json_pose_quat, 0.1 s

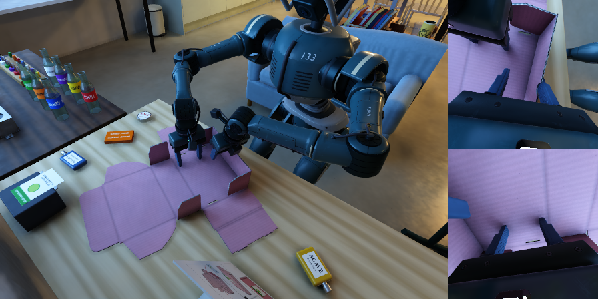R 509 -56 15, 0 -1 -100, 99 -12 0, 64. L 426 21 56, -2 -43 -90, -99 11 -4, 56. Base. Camera 824 527 671, -46 -57 -68, -79 61 2
{"right": {"position": [0.509, -0.056, 0.015], "rotation": [0.003, 0.749, 0.663, -0.002], "gripper": 0.064}, "left": {"position": [0.426, 0.021, 0.056], "rotation": [0.152, 0.647, -0.730, 0.160], "gripper": 0.056}, "base": [0.000, 0.000, 0.000]}

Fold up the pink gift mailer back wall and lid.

{"right": {"position": [0.508, -0.057, 0.005], "rotation": [0.006, 0.747, 0.665, -0.005]}, "left": {"position": [0.427, 0.021, 0.055], "rotation": [0.154, 0.646, -0.731, 0.155]}}
